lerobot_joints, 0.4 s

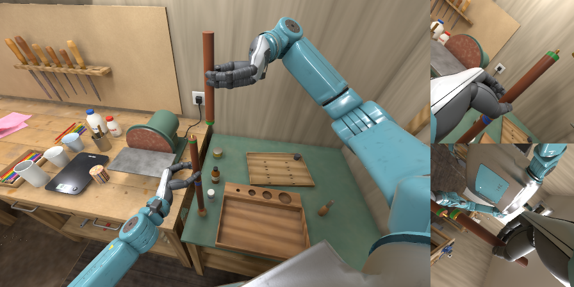R joints 66 44 -37 82 150 -94 -146, 429 -159 611, 24 96 -13, -97 24 1, 16, tips 15 30 124, 21 61 126, 4 62 125. L joints 21 18 -57 98 -32 -15 145, 434 -97 316, 14 -99 -9, -99 -14 0, 18, tips 15 -29 124, 20 -62 125, 4 -62 125. Torso joints 498. Base. Head -22 44. Camera 97 -31 759, 67 -27 -69, -38 -93 0
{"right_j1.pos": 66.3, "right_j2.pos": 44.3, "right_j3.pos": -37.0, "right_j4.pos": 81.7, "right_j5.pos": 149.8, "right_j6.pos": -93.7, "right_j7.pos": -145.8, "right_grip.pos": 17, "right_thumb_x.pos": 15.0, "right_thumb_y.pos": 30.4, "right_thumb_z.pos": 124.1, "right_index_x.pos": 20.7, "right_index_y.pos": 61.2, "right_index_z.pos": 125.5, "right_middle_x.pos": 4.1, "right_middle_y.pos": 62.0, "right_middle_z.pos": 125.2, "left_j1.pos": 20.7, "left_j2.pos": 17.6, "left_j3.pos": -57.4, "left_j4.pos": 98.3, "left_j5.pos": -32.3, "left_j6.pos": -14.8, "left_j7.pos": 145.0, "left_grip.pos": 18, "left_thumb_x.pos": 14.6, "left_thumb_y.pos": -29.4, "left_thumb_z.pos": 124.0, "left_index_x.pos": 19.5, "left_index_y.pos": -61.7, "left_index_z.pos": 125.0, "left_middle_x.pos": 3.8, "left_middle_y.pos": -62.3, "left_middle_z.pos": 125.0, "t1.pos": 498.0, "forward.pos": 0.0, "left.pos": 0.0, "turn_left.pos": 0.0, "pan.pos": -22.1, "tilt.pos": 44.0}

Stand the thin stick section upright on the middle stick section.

{"right_j1.pos": 66.7, "right_j2.pos": 34.9, "right_j3.pos": -36.1, "right_j4.pos": 78.4, "right_j5.pos": 145.4, "right_j6.pos": -96.5, "right_j7.pos": -144.8, "right_grip.pos": 2, "right_thumb_x.pos": 17.3, "right_thumb_y.pos": 49.6, "right_thumb_z.pos": 117.6, "right_index_x.pos": 20.1, "right_index_y.pos": 47.4, "right_index_z.pos": 120.5, "right_middle_x.pos": 4.7, "right_middle_y.pos": 56.2, "right_middle_z.pos": 122.5, "left_j1.pos": 20.5, "left_j2.pos": 17.6, "left_j3.pos": -57.4, "left_j4.pos": 97.9, "left_j5.pos": -32.3, "left_j6.pos": -14.6, "left_j7.pos": 145.0, "left_grip.pos": 3, "left_thumb_x.pos": 17.5, "left_thumb_y.pos": -67.4, "left_thumb_z.pos": 106.0, "left_index_x.pos": 19.9, "left_index_y.pos": -35.7, "left_index_z.pos": 113.1, "left_middle_x.pos": 4.8, "left_middle_y.pos": -48.4, "left_middle_z.pos": 118.9, "t1.pos": 498.3, "forward.pos": 0.0, "left.pos": 0.2, "turn_left.pos": 0.0, "pan.pos": -22.1, "tilt.pos": 44.0}
